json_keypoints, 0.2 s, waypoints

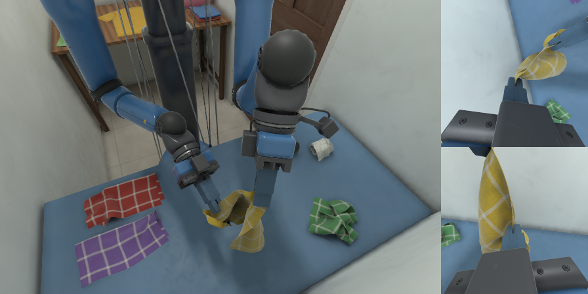R 518 -30 978, 93 22 -30, 28 -94 19, 2. L 573 33 1094, 50 -25 -83, -75 36 -56, 2. Base. Camera 694 -95 1444, -57 22 -79, 33 94 2
{"right": {"points": [406.7, -56.7, 1013.9, 515.1, -20.0, 976.2, 521.2, -40.4, 980.2]}, "left": {"points": [512.7, 62.7, 1194.1, 564.4, 36.8, 1088.4, 580.7, 29.0, 1100.5]}, "base": [0.0, 0.0, 0.000]}

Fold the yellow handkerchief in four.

{"right": {"points": [406.8, -56.7, 1014.2, 515.4, -20.8, 976.7, 521.1, -39.6, 980.4]}, "left": {"points": [512.9, 62.7, 1194.3, 565.2, 36.6, 1089.0, 580.2, 29.3, 1100.2]}, "base": [0.0, -0.1, 0.000]}
